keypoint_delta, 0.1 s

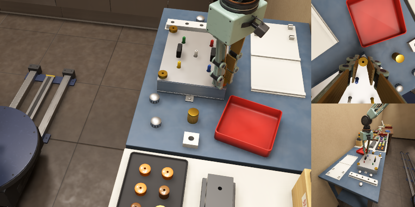R 198 704 736, 0 100 0, -78 0 -62, 25. Camera 782, 1 74 67, 100 -1 0

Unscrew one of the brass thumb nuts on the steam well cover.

R500498500482500501518500499
